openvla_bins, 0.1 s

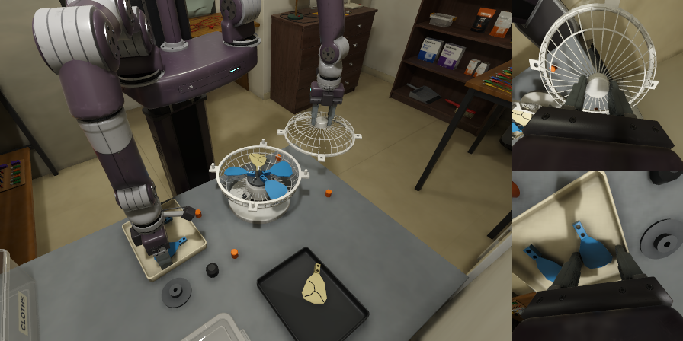R -235 209 690, 1 73 68, 41 61 -67, 64. L 215 -165 892, 1 73 68, 99 7 -9, 41. Base. Camera 632, -2 -74 -68

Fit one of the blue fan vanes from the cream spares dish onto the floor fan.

128 128 128 128 128 128 123 128 128 128 128 128 128 84 128 128 128
